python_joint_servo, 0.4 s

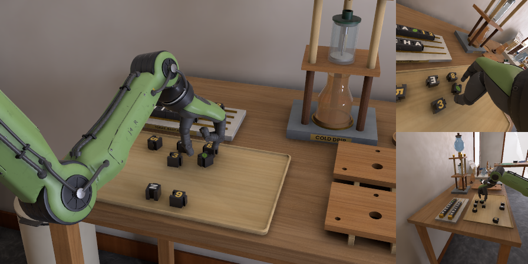R joints 17 20 99 -84 34, 555 -329 48, 1 0 -100, 82 -57 0, 26, tips 14 18 124, 15 75 126, 6 44 74, -10 40 66. Torso joints 682. Base. Camera -246 -778 596, 76 44 -49, 50 -87 0
arm.servo_j([0.292, 0.356, 1.723, -1.468, 0.597])
arm.gripper.move(0.026)
arm.move_thumb(0.014, 0.018, 0.124)
arm.move_index(0.015, 0.075, 0.126)
arm.move_middle(0.006, 0.044, 0.074)
arm.move_ring(-0.010, 0.040, 0.066)
torso.move(0.682)
base.move(0.000, 0.000, 0.000)

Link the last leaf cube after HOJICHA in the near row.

arm.servo_j([0.286, 0.347, 1.661, -1.406, 0.576])
arm.move_thumb(0.015, 0.021, 0.124)
arm.move_index(0.015, 0.073, 0.126)
